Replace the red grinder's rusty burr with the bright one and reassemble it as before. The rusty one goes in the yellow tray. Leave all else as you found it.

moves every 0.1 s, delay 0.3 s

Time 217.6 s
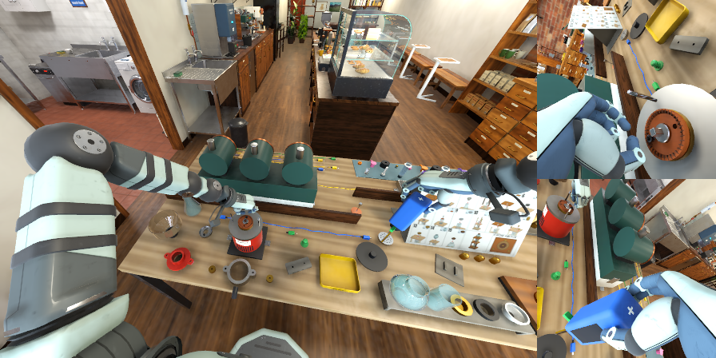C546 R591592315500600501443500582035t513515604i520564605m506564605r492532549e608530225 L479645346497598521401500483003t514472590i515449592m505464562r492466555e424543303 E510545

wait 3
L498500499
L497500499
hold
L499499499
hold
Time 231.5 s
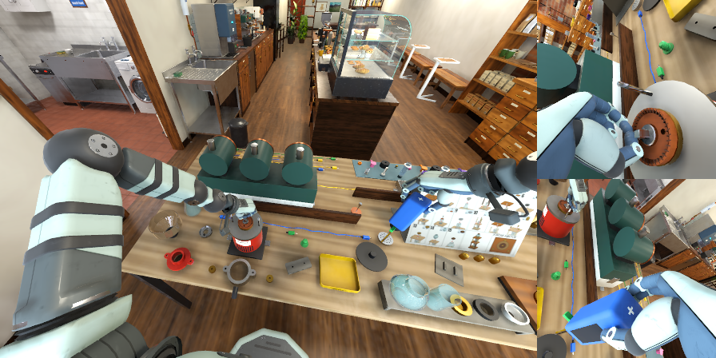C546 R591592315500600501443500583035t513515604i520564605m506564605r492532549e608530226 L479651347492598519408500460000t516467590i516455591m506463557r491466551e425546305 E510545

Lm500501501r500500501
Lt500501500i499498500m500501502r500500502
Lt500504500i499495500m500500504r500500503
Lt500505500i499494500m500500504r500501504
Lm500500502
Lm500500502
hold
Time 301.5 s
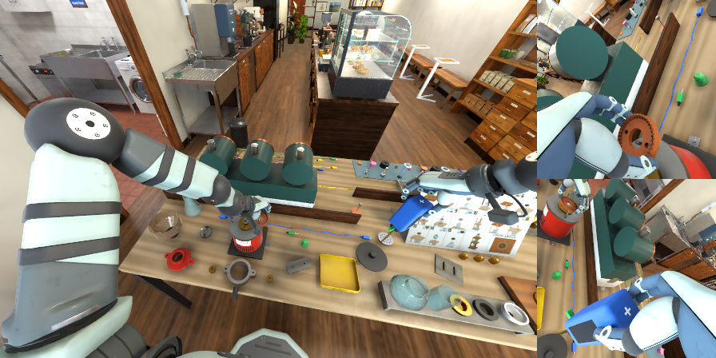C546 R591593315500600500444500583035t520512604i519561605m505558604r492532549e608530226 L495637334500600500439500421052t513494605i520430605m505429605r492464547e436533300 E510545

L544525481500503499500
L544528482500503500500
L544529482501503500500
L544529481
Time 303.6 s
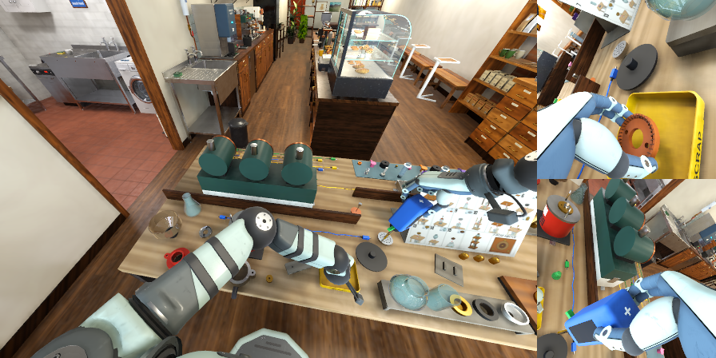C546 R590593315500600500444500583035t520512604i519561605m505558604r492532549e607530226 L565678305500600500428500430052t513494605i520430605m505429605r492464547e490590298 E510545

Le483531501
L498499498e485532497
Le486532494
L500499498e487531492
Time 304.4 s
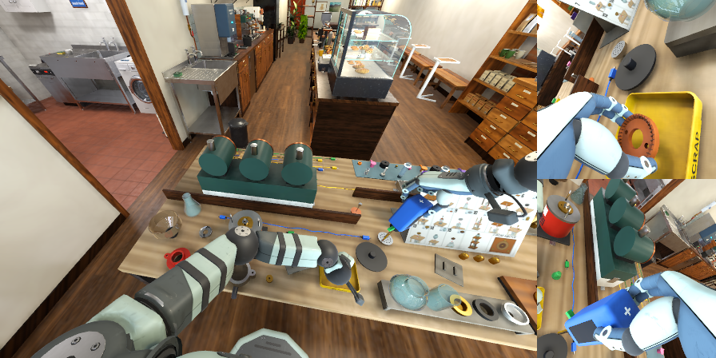C546 R591593315500600500444500583035t520512604i519561605m505558604r492532549e607530226 L565678305500600500429500430052t513494604i520430605m505429605r492464547e480609298 E510545

L500511500501501502500
L501517500500500502500
L500517501500500502500
L499513500
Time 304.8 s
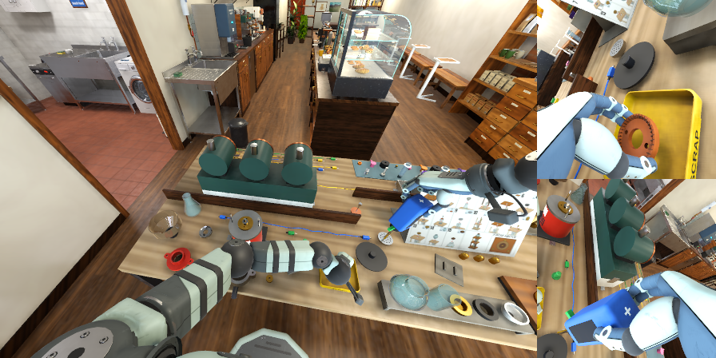C546 R591593315500600500444500583035t520512604i519561605m505558604r492532549e607530226 L565680306499600500428499430052t513494604i520430605m505429605r492464547e477619293 E510545

L499507499
L498505499
L498503499
hold
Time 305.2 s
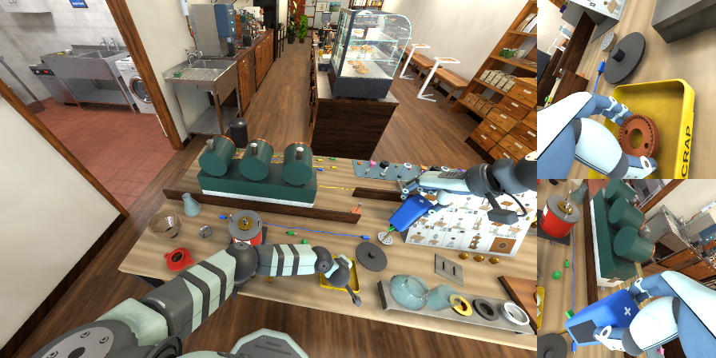C546 R591593315500600500444500583035t520512604i519561605m505558604r492532549e607530226 L566687306496600500428497430052t513494604i520430605m505429605r492464547e479619291 E510545

L498502499
hold
hold
hold
L498501499t500490500i500504500m500505499
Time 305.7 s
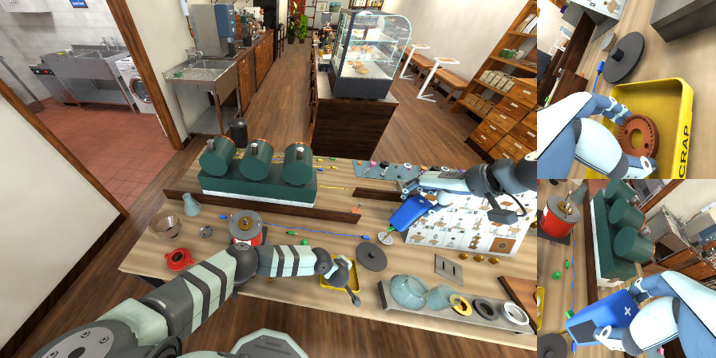C546 R591593315500600500444500583035t520512604i519561605m505558604r492532549e607530226 L566687306497600500428498430052t513494604i520430605m505430605r492464547e480619292 E510545

L498499499t500499500i500501500m500501500
Lt500501500i500499500m500499500
L498498499
L498494499t501500500i500498500m500499500
L498488499t500501500m500498500
L498483499t500504500i500495500m500495500
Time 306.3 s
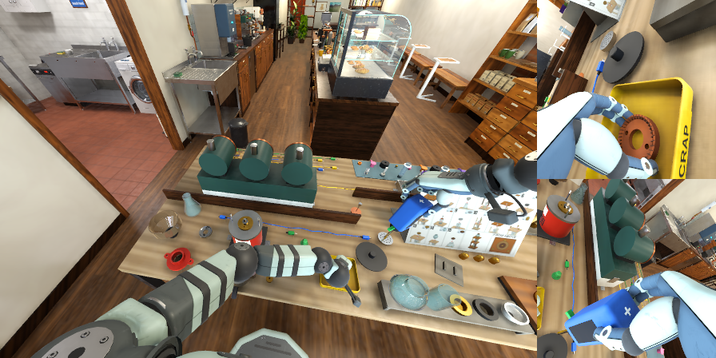C546 R591593315500600500444500583035t520512604i519561605m505558604r492532549e607530226 L566687306497600500428498430055t512496604i520429605m505429605r492464547e479619291 E510545

L498480500t500506500i500492500m500492500r500501504
L493476501500499500500t500509500i500489500m500490500r500502505e494500504
L484474503t500510499m500489500r500502506
L470474507500498500500t500508499i500491499m500490500r500501505
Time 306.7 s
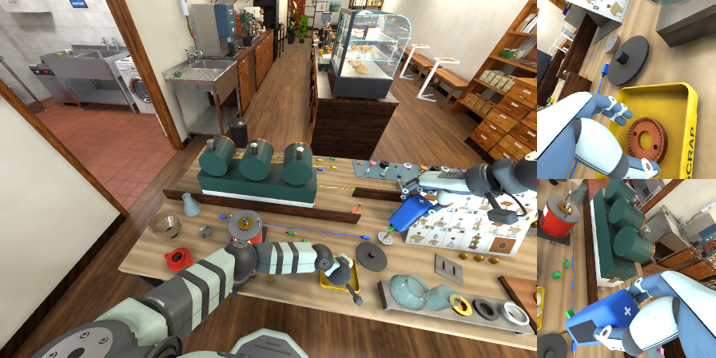C546 R591593315500600500444500583035t520512604i519561605m505558604r492532549e607530226 L566682306497600500428498430061t513498604i520426605m505425605r492464547e479618292 E510545

L459473512500497500500i500494499
L452472514500497500500e466508507
L451471515500497500500e469509504
L451472515500497500500e472500507
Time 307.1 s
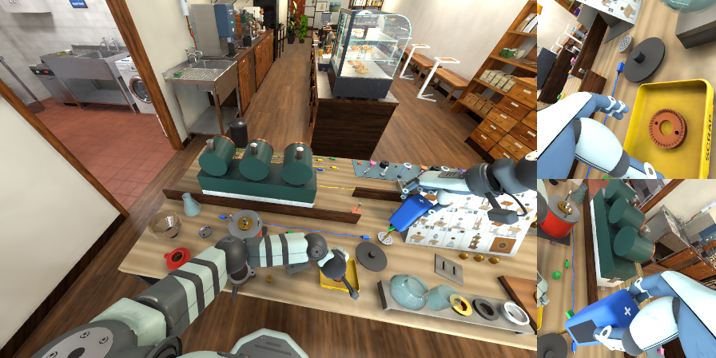C546 R590593315500600500444500583035t520512604i519561605m505558604r492532549e607530226 L557672309497600500430498429081t513510603i520413605m505412606r492467554e472619296 E510545

L452472515500497500500e472482519
L452471515500496500500e466459531
L450472514499496500500e461448531
L449472515499496501500e456447525
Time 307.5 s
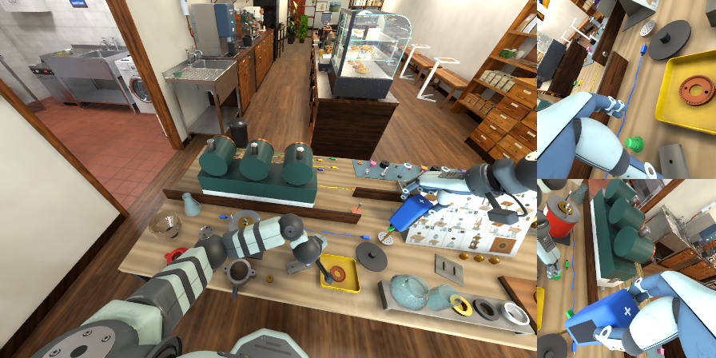C546 R591593315500600500444500583035t520512604i519561605m505558604r492532549e607530226 L538660316498600501433499426081t513510603i520411604m505411605r492466555e459622298 E510545

L450472514499496501500e456451516
L451471514499497500500e452451508
L451472514499497500500e449454501
L450475515500497500500e448457493
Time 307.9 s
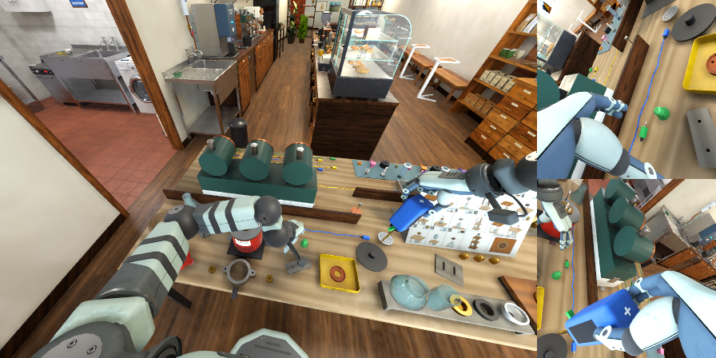C546 R591593315500600500444500583035t520512604i519561605m505558604r492532549e607530226 L518649322498600501437499422081t513510603i520411604m505411605r492466555e443603310 E510545

L448479515500496500500e448462486
L446485516500496499500e447469477
L446490516499496499500
L445494516499497499500
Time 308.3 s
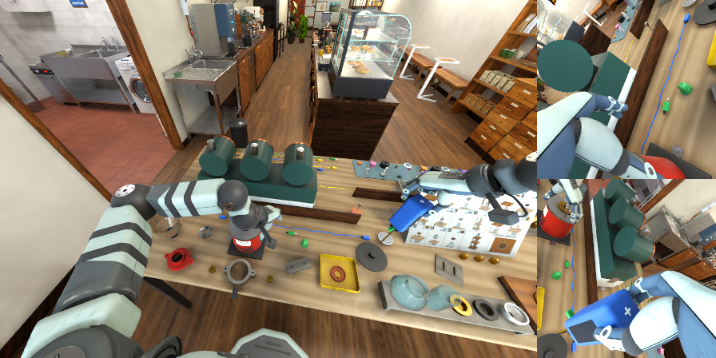C546 R591593315500600500444500583035t520512604i519561605m505558604r492532549e608530226 L498638329498600500440499420081t513510603i520411604m505411605r492466555e423584311 E510545

L446498516500497500500
L444500517501496500500
L446501516500496500500
L448507515500496499500
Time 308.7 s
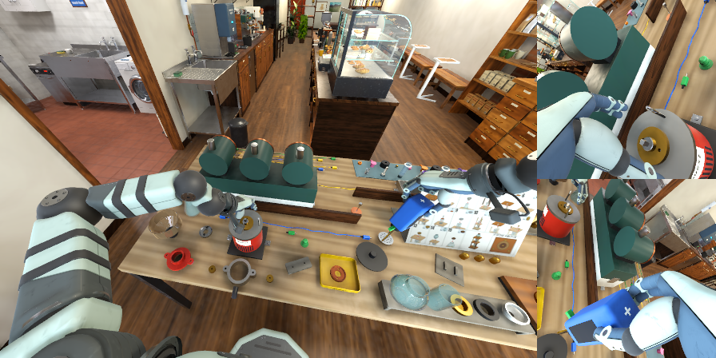C546 R591592315500600500444500583035t520512604i519561605m505558604r492532549e608530226 L476634336499600500444499417081t513510603i520411604m505411605r492466555e402575300 E510545

L453516514500497499500
L461530511500498500500
L469543509500498500500
L474549507501498500500
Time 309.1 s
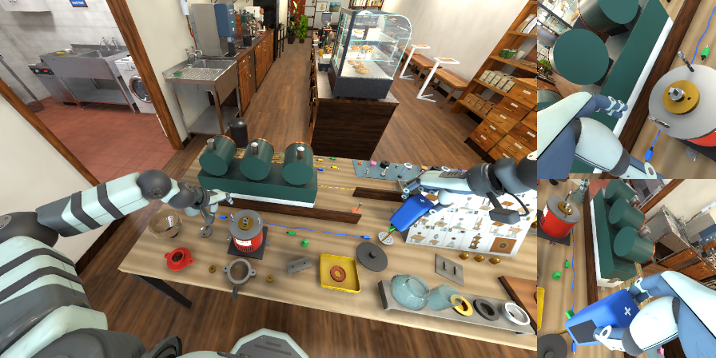C546 R591592315500600500444500583035t520512604i519561605m505558604r492532549e608530226 L455636344500600500449500414081t513510603i520411604m505411605r492466555e388576286 E510545

L474550507501498500500
L474549507501498500500e501518498
L474549506500498500500
L476544505
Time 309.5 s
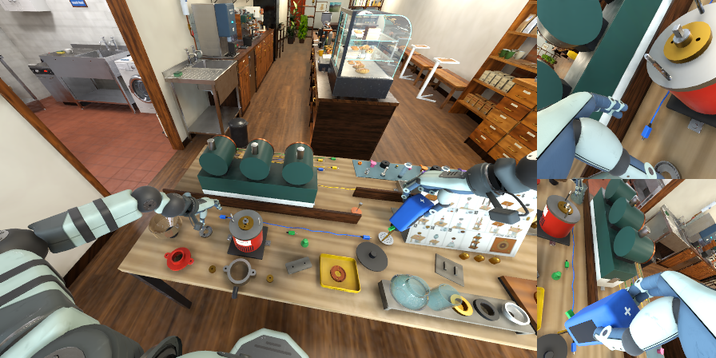C546 R591592315500600500444500583035t520512604i519561605m505558604r492532549e608530226 L442654348500600500451500413081t513510603i520411604m505411605r492466555e384581280 E510545

L479537505501499500500
L486526504
L491516501500499500500
L497507500
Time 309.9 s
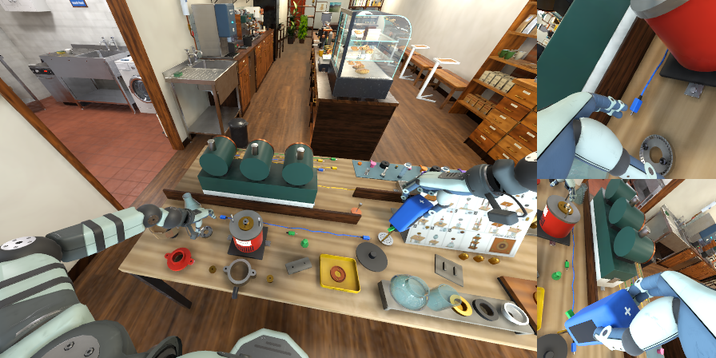C546 R591593315500600500444500583035t520512604i519561605m505558604r492532549e608530226 L432674351500600499453499411081t513510603i520411604m505411605r492466555e385588280 E510545

L499502499
hold
hold
hold
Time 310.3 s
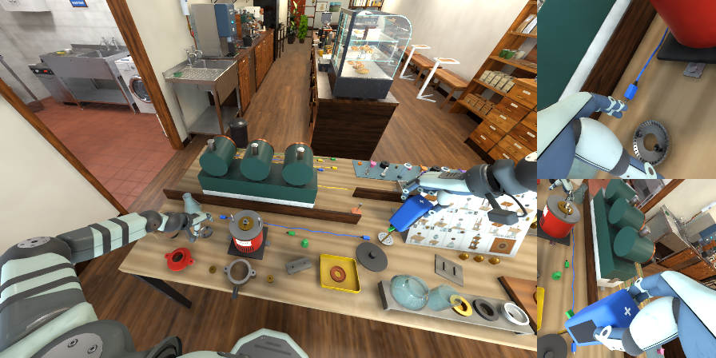C546 R591593315500600500444500583035t520512604i519561605m505558604r492532549e608530226 L429681353500600500454500411081t513510603i520411604m505411605r492466555e386591282 E510545

hold
hold
L501499499
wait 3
L499502499t500497501i500506501m500503500
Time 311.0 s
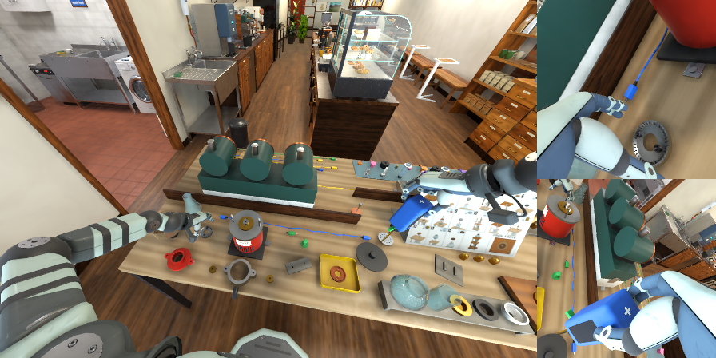C546 R591593315500600500444500583035t520512604i519561605m505558604r492532549e608530226 L429680353500600500454500411081t513510603i520411604m505411605r492466555e386591282 E510545

L499507500501501500500t500496501i500508501m500505500
L499514500500502500500t500496501
L499518500500502500500t500495501m500505500
L499516499t500497501m500501500
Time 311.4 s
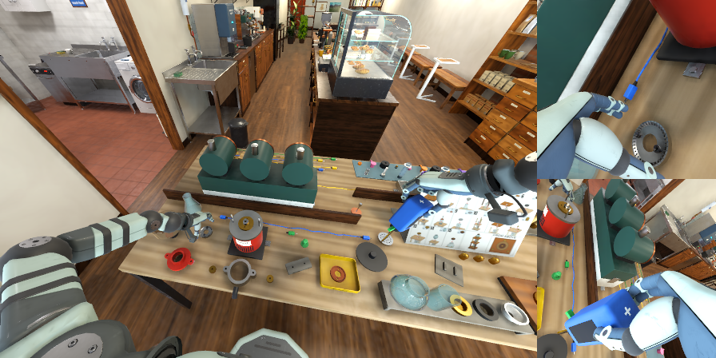C546 R591593315500600500444500583035t520512604i519561605m505558604r492532549e608530226 L429681353500600500454500411081t513509604i520415605m505412605r492466555e386591282 E510545

L500511499t500492501i500504500m500503500r500500499
L500505498t500498500i500501500r500500501
Lt500497500i500502500r499500500
L499501498500501500500t500492501i500504501m500506500r500499498
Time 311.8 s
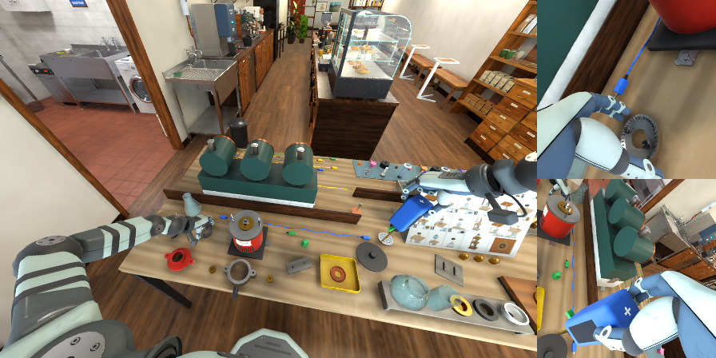C546 R591593315500600500444500583035t520512604i519561605m505558604r492532549e608530226 L428688353500600500452500412074t513504605i520419605m505417605r492466555e388594284 E510545

Lt500501499i500498500m500502500r500499500
Lr500500501
Li500500499m500502501
Lt500499500i500506500m500506501
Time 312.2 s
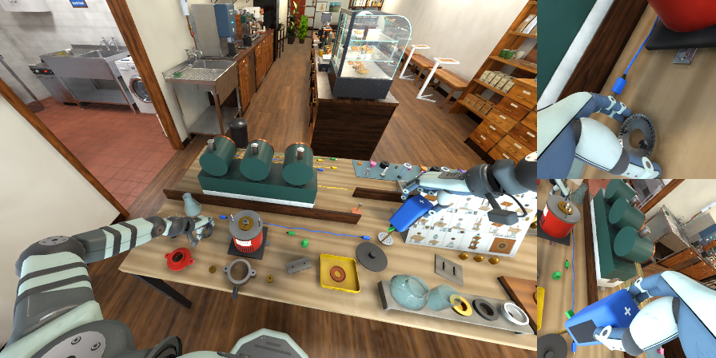C546 R591593315500600500444500583035t520512604i519561605m505558604r492532549e608530226 L428689353500600501452501412064t513497606i520423606m505419605r492466554e389595284 E510545

Lt500494500i500509500m500509500
Lt500491500i500510500m500512500
Lt500489500i500505500m500512500
Lt500498500i501500500m500505500
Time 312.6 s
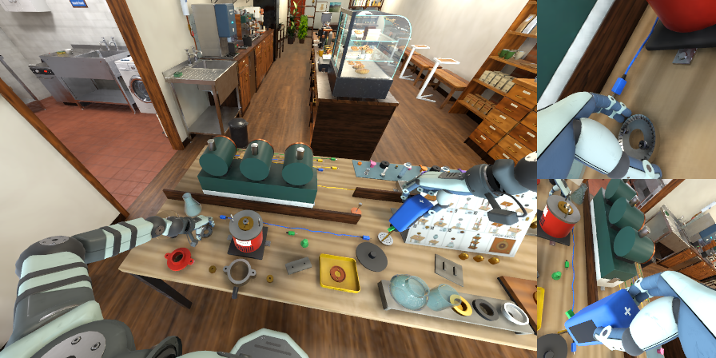C546 R591593315500600500444500583035t520512604i519561605m505558604r492532549e608530226 L428688353500600501452501412065t513500605i520424605m505421605r491466556e389595284 E510545

Lt499500500m501500500
Lt500493500i500504500m500503500r500500499
Lt501486499i499508499m500506499r500500497
Lt501481499i499510500m500509499
hold
Lt501482498i499511499m500510498r500500498
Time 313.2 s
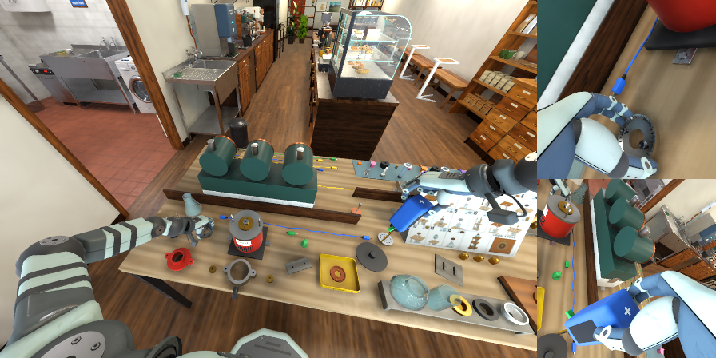C546 R591593315500600500444500583035t520512604i519561605m505558604r492532549e608530226 L428689353500600501452501412054t512495605i521429605m505428605r491466555e389595284 E510545

Lm500510499r500500498
Lr500500498
hold
L499500498t502481498r500500498
L499497498
L499493499
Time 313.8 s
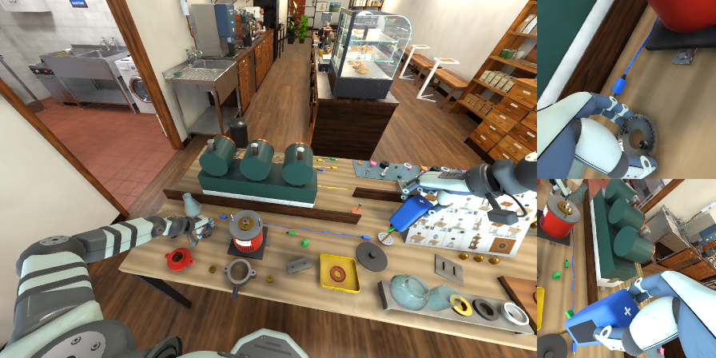C546 R591593315500600500444500583035t520512604i519561605m505558604r492532549e608530226 L428689353500600500452500412051t513494604i520431605m505430605r491466551e389595284 E510545

L500487500m500508498r500499498
L501481499
L505470498
L511460497e492487493
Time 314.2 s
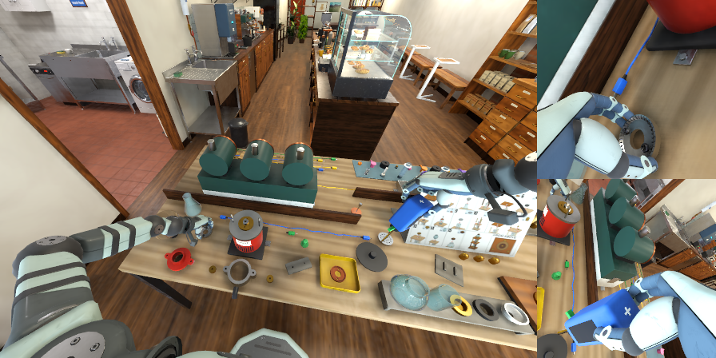C546 R591593315500600500444500583035t520512604i519561605m505558604r492532549e608530226 L428687353500600500452500412051t513494604i520431605m505430605r491466549e388594284 E510545

L518452496500501500500r500499499
L522448495
L524446495500502500500
L524447494
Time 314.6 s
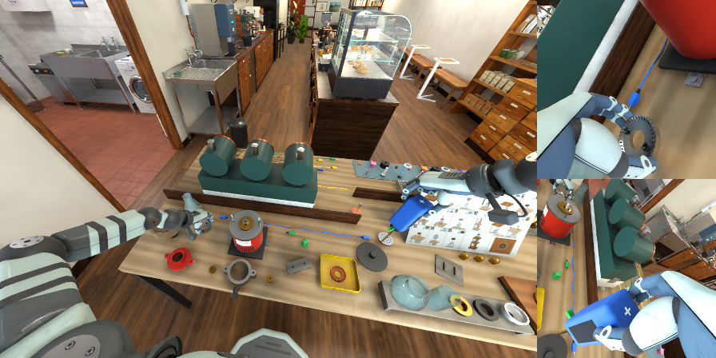C546 R591593315500600500444500583035t520512604i519561605m505558604r492532549e608530226 L431674352500600500452500412051t513494604i520431605m505430605r491465548e385589281 E510545

L525447494500502500500
L526449494
L533454493499502500500
L540463491499503500500e515492522
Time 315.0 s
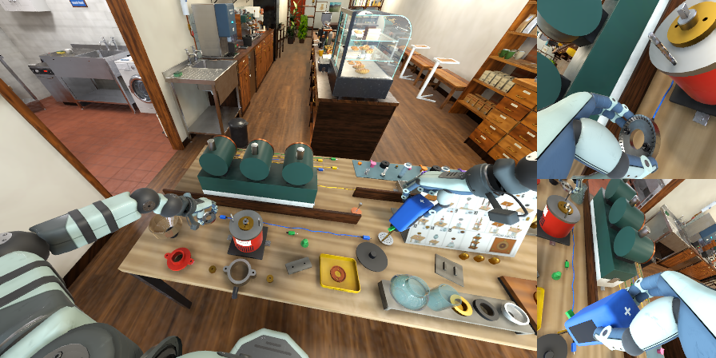C546 R591593315500600500444500583035t520512604i519561605m505558604r492532549e608530226 L441652350500600501450500414051t513494604i520431605m505430605r491464547e383582280 E510545

L549479489500504500500e522498527
L552495488500503500500
L550503488500503500500
L543506490500503500500
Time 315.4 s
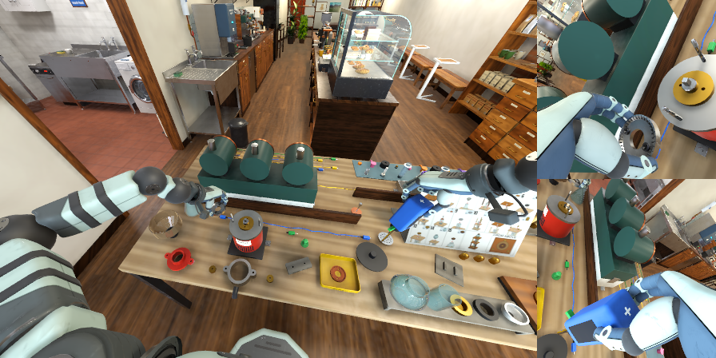C546 R591593315500600500444500583035t520512604i519561605m505558604r492532549e608530226 L456635347500600500447500416051t513494604i520431605m505430605r491464547e387577285 E510545

L531505492
L518503494500501499500
L508501496500501499500
hold
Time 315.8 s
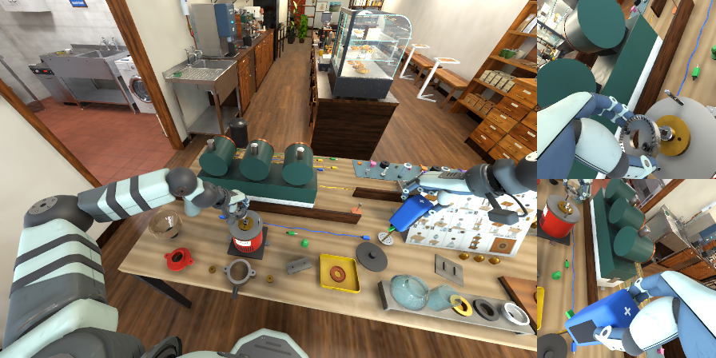C546 R591593315500600500444500583035t520512604i519561605m505558604r492532549e608530226 L475637342500600500443500418051t513494604i520431605m505430605r491464547e397577297 E510545

hold
hold
hold
L499499499
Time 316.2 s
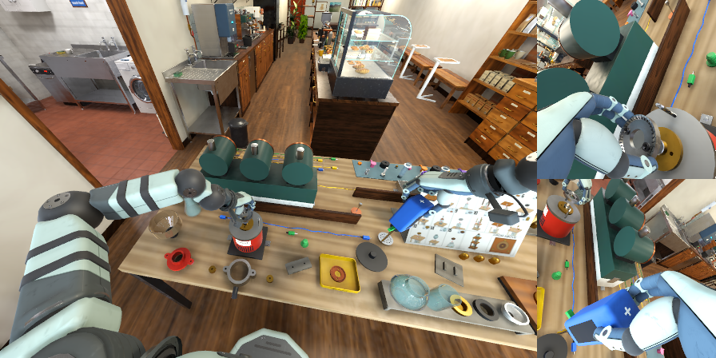C546 R591593315500600500444500583035t520512604i519561605m505558604r492532549e608530226 L479637342500600500442500418051t513494604i520431605m505430605r491464547e401578300 E510545

hold
L498499499
hold
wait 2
L499502498501498501500
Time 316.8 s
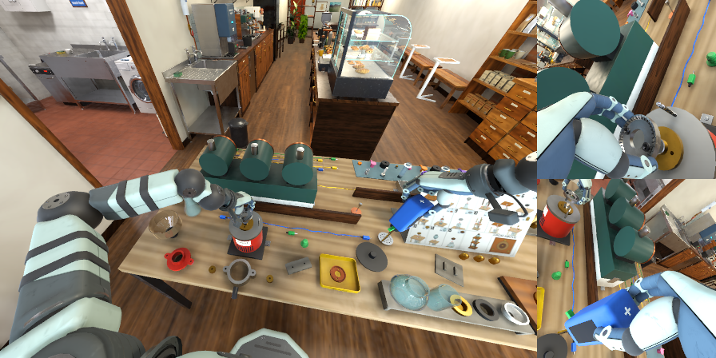C546 R591593315500600500444500583035t520512604i519561605m505558604r492532549e608530226 L478637342500600500442500418051t513494604i520431605m505430605r491464547e401578299 E510545

L499506498501497501500
L499511499500495501500
L498514500500494501500
L498515499500495501500
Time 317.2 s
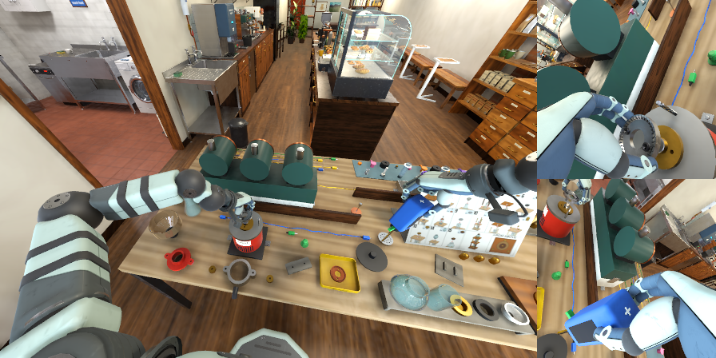C546 R591593315500600500444500583035t520512604i519561605m505558604r492532549e608530226 L478638342499600500444500417051t513494604i520431605m505430605r491464547e401578299 E510545

L499514499
L500511499
L499509498e501510499
Le500508499
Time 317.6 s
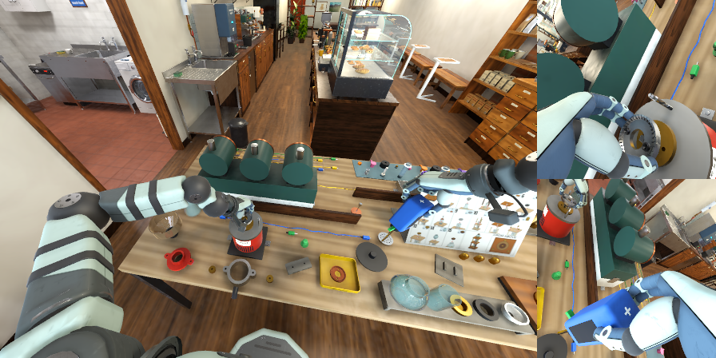C546 R591593315500600500444500583035t520512604i519561605m505558604r492532549e608530226 L478644342498600500449499414051t513494604i520431605m505430605r491464547e402580301 E510545

L499501499
hold
hold
hold
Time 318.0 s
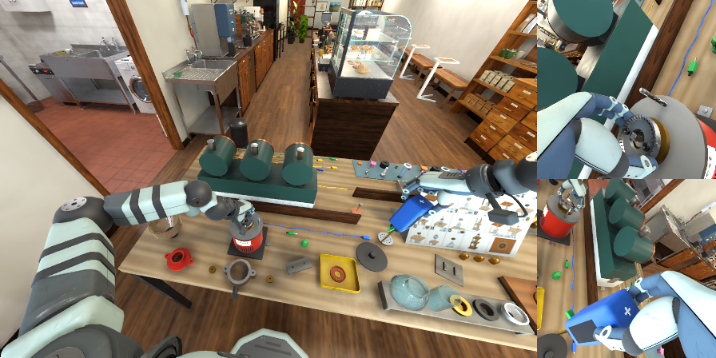C546 R591593315500600500444500583035t520512604i519561605m505558604r492532549e608530226 L478648342498600500449499414051t513494604i520431605m505430605r491464547e402583300 E510545

hold
L499499499500500499500
L500499500499500499500
L500500500
L500501499
L499503498t500481498i498510499m501508499
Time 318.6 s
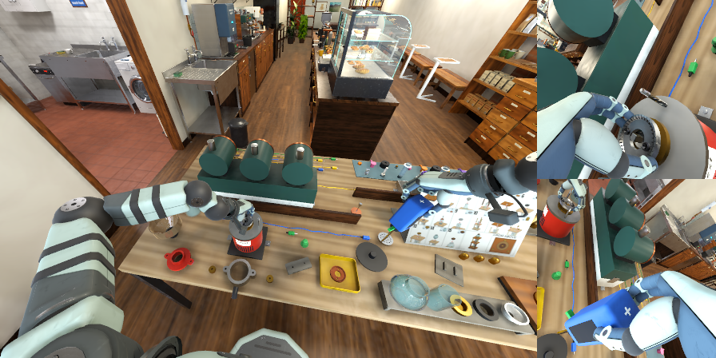C546 R591593315500600500444500583035t520512604i519561605m505558604r492532549e608530226 L478648342499600500449499414051t513494604i520431605m505430605r491464547e402583300 E510545

L499503498
L499503499
L499503499
L499503499
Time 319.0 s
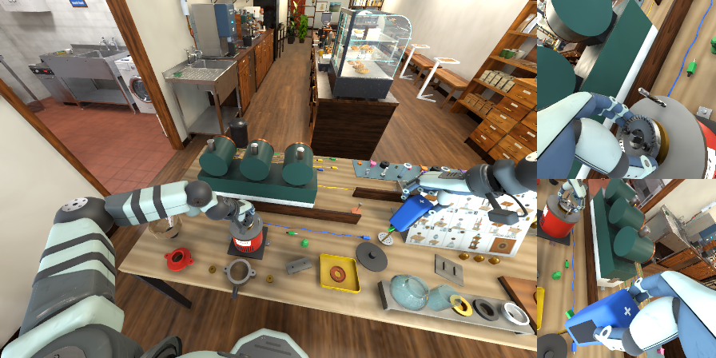C546 R591593315500600500444500583035t520512604i519561605m505558604r492532549e608530226 L478649342499600499449499414051t513494604i520431605m505430605r491464547e402583300 E510545

L499502499
L499501499
hold
L499500498
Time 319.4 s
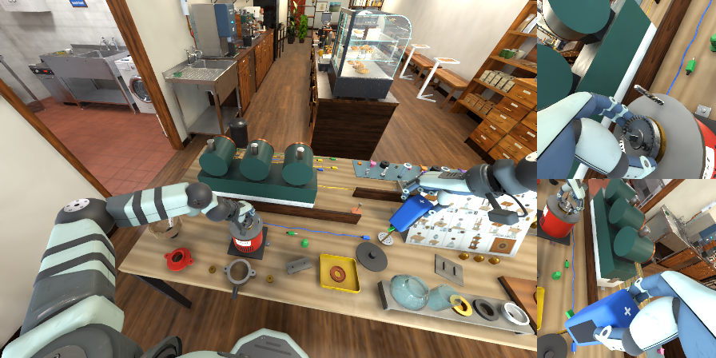C546 R591593315500600500444500583035t520512604i519561605m505558604r492532549e608530226 L478651342499600499449499414051t512494604i520431605m506430605r491464547e402584300 E510545

hold
hold
hold
L499500499
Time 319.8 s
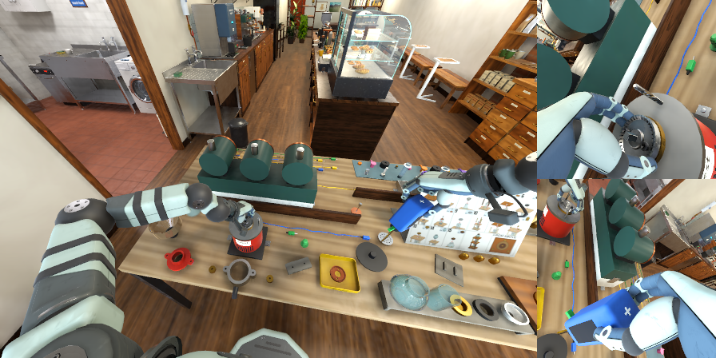C546 R591593315500600500444500583035t520512604i519561605m505558604r492532549e608530226 L478651342499600499449499414051t512494604i520431605m506430605r491464547e402584300 E510545

hold
Lt502482498
hold
Lt502486499i499507500m500506499
Lt500495500i500502500m500502500
L499499499t499500500i500499500m500499500
Lt499501500
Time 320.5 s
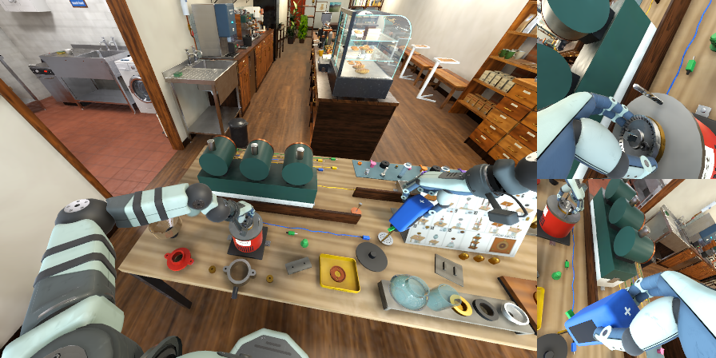C546 R591593315500600500444500583035t520512604i519561605m505558604r492532549e608530226 L478651342499600499449499414051t513494604i520431605m506430605r491464547e402585300 E510545

L499498499m500499500
L500494499t500501500i500499500m500499500
R498498499 L500488499t500503500i500497500m500497500
R493498500500499500500 L499483499t500506500i500492500m500493500r500501502
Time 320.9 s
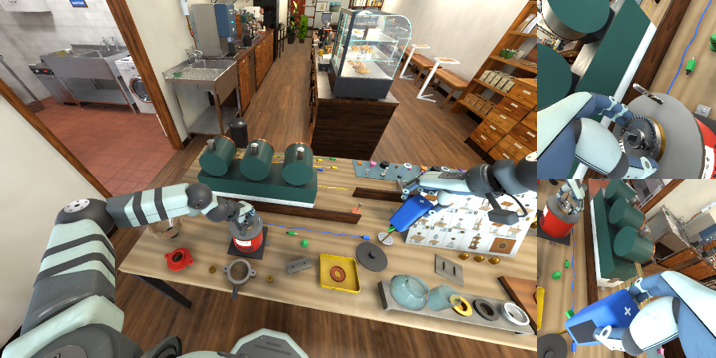C546 R591593315500600500444500583035t520512604i519561605m505558604r492532549e608530226 L478651342499600499449499414054t513495604i520429605m506429605r491464547e402584300 E510545

R486498502500498500500 L499479499t500508500i500490500m500490500r500502505
R475497506500496500500 L499474499t500510500i500490500m500489500r500502507
R463497510500494500500 L498469500500500499500t500510499i500490499m500489500r500501505
R452496513500492500500 L494469503499500495500i500493499r500500504
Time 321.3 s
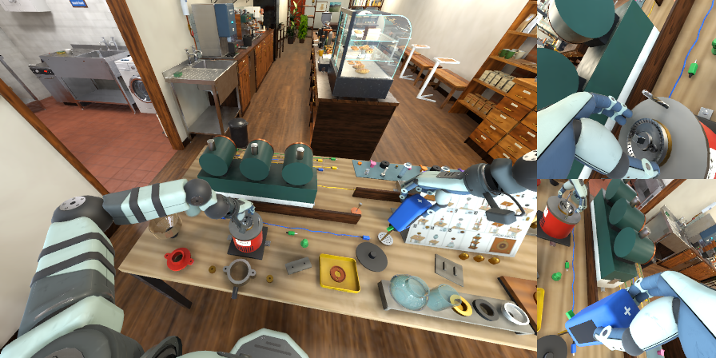C546 R589593315500600500443500582035t520512604i519561605m505558604r492532549e608530226 L478646342499600499449499414064t513500605i520423605m506424605r491465548e402582300 E510545

R446496514500490500500 L490472505498501490500
R444495515500490500500 L489480505497503485500
R443495515499490500500 L490484504496504482500
R444495515499491500500 L491487504496504481500
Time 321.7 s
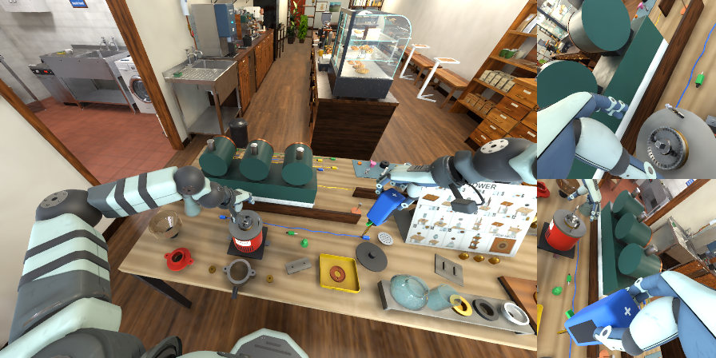C546 R574592320500600500436500576035t520512604i519561605m505558604r492532549e604527233 L477634343503600498449500414081t512510603i520411604m506411605r491466554e400576300 E510545

R444496515500490500500 L492487505496503480500
R446496515500490500500 L491487505497503480500e485511481
R446496515500490500500 L490486505497503480500
R446496515500491501500 L490486505496504480500
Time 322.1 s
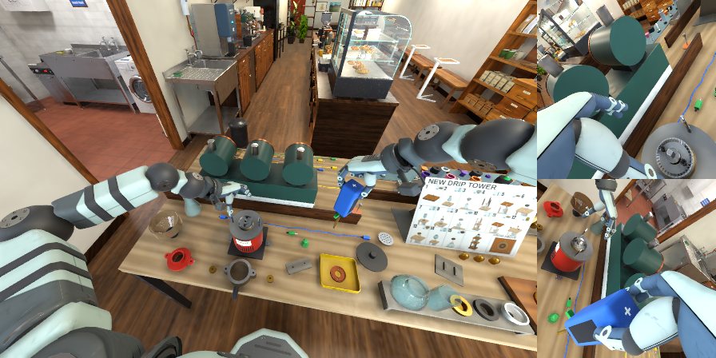C546 R551591328501600498426502567035t520512604i519561605m505558604r492532549e595523246 L474627345528596492446509417081t512511603i520411604m506411605r491466555e392577291 E510545

R446496515500491501500 L491485506496504481500
R446496515500490500500 L491486506496503481500
R447496515500490500500 L491486506496503481500
R446495514500490500500 L491486505496504480500
